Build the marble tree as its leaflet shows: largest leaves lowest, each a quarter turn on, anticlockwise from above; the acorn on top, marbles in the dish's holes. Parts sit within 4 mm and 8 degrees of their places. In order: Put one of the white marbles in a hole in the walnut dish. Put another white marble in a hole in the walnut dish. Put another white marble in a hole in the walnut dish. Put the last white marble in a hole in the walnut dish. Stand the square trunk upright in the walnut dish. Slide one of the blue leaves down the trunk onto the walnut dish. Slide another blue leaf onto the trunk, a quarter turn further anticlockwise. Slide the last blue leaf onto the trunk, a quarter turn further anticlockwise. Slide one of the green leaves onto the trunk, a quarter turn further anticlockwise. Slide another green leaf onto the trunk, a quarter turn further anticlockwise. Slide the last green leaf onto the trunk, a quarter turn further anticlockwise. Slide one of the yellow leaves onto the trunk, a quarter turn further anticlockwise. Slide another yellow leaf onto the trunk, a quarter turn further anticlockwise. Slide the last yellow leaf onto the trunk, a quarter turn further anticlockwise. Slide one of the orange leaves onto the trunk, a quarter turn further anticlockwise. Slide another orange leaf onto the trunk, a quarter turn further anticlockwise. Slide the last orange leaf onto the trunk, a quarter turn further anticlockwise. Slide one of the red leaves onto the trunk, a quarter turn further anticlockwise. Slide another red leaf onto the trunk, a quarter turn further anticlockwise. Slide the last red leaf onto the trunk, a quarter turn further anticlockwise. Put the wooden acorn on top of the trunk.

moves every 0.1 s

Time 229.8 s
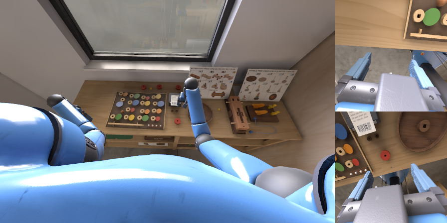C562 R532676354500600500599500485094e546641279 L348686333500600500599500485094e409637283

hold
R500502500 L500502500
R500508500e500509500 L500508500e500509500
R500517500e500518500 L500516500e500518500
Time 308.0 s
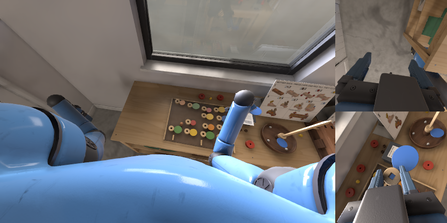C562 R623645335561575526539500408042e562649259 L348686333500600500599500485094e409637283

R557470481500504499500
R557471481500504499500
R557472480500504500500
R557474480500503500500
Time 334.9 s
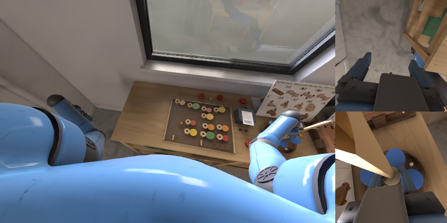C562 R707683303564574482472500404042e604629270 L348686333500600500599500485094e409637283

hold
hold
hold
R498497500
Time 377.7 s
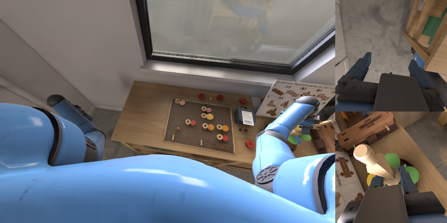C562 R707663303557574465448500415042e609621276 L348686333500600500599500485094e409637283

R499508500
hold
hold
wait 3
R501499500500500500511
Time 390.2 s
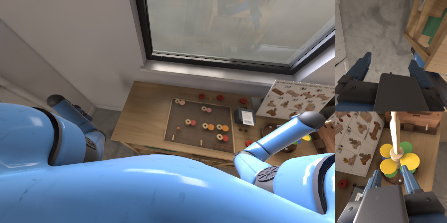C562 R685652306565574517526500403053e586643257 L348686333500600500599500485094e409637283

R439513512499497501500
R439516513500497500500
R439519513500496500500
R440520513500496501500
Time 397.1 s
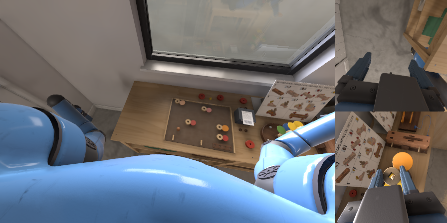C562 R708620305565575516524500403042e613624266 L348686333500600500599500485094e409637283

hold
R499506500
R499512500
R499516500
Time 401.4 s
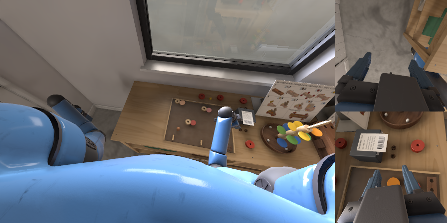C562 R616682322567574504505500400053e557651244 L348686333500600500599500485094e409637283

R457539510
R466538508
R479529505
R490519503
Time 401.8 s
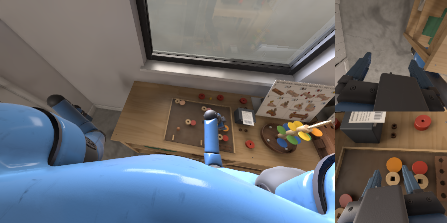C562 R604696325567574504506500400053e555652243 L348686333500600500599500485094e409637283

R496510501
hold
hold
hold
R500503500
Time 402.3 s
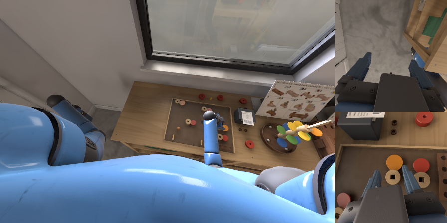C562 R603698325567574504506500400053e555652244 L348686333500600500599500485094e409637283

R500508500
R501515501
R501519501500499500500
R500516500
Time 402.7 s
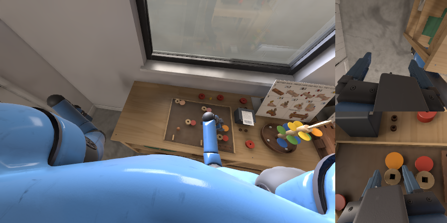C562 R603704326567574504506500400053e555651244 L348686333500600500599500485094e409637283

R500511499
R500505500
hold
hold
hold
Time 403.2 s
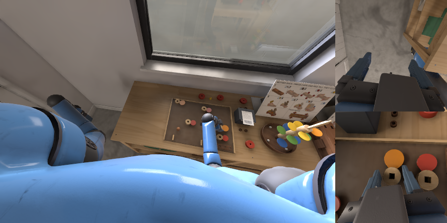C562 R603707326567574504507500400053e555651244 L348686333500600500599500485094e409637283

R500500499500500500460
R500500499500500500460
R500499500500500500460
hold
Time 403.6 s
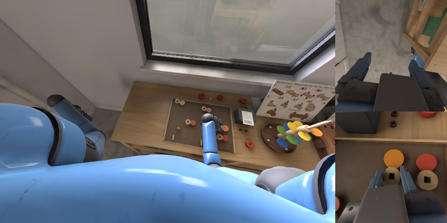C562 R603707326567574504507500400043e555651244 L348686333500600500599500485094e409637283

R500500500500500500460
R500500500500500500490
R500496500500500500490
R500490500500500500490
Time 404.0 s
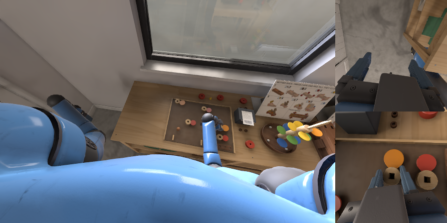C562 R603706326567574505507500400042e555651244 L348686333500600500599500485094e409637283

R502482499
R505474499500499500500
R512466499500497500500
R522458499500495500500
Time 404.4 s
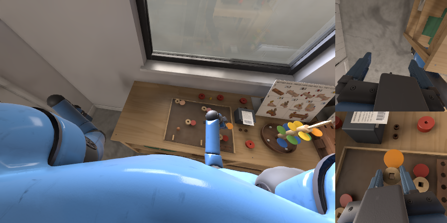C562 R607693325566575507510500401042e555652243 L348686333500600500599500485094e409637283

R531454498500493500500
R538454498500491499500
R542455498500489499500
R544456497500489499500
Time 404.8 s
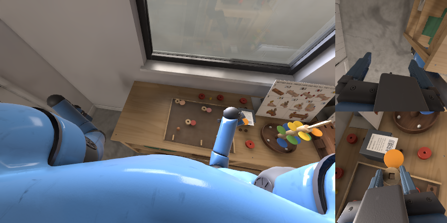C562 R624673324564575517525501403042e557652243 L348686333500600500599500485094e409637283

R544457497500488499500
R545458497499487500500
R546459496499486500500
R547461496500486499500
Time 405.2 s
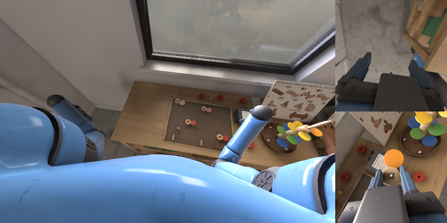C562 R644654323560575529544500410042e564650250 L348686333500600500599500485094e409637283

R547461495500485499500
R547461494500484500500
R547463493500484500500
R548464492500483500500
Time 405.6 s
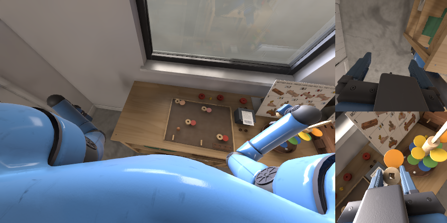C562 R665638320551575543565500424042e582645257 L348686333500600500599500485094e409637283

R549466491500482500500
R549468489500481499500
R550471486500480499500
R551475483500479500500
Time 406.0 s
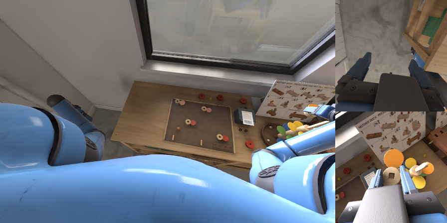C562 R687625315536575556584500446042e605633258 L348686333500600500599500485094e409637283

R548482481501480500500
R543489481501482500500
R533495484500486500500
R521499489500491499500
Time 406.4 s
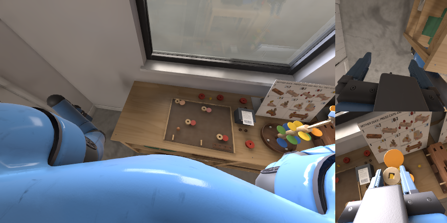C562 R704620307520574564595501469042e623617254 L348686334500600500599500485094e409637284

R511501495500495499500
hold
hold
hold
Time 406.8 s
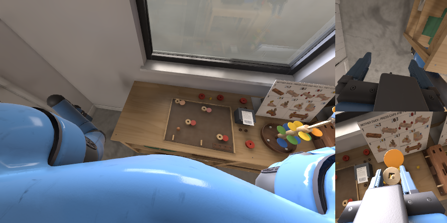C562 R706621306519574564596500472042e626614252 L348686333500600500599500485094e409637283

hold
R500507499
R500515499
R500519500
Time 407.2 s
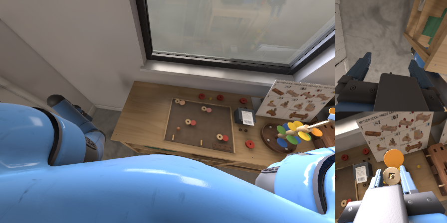C562 R706625306519574564596500472042e625616252 L348686333500600500599500485094e409637283

R500520500
R499526500
R500532500
R500540500
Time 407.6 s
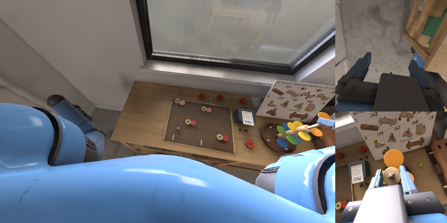C562 R706638306519574564596500472042e622620252 L348686333500600500599500485094e409637283

R500544500
R500536500
R500522500
R500510499
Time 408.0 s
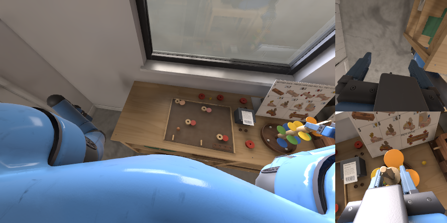C562 R706651306519574564596500472042e618623251 L348686333500600500599500485094e409637283

hold
hold
hold
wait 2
R500500500500500501511
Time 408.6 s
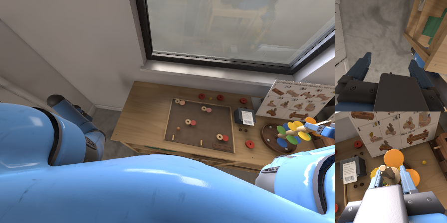C562 R706651306519574564596500472042e618623251 L348686333500600500599500485094e409637283

hold
R499499500500500500500
hold
hold
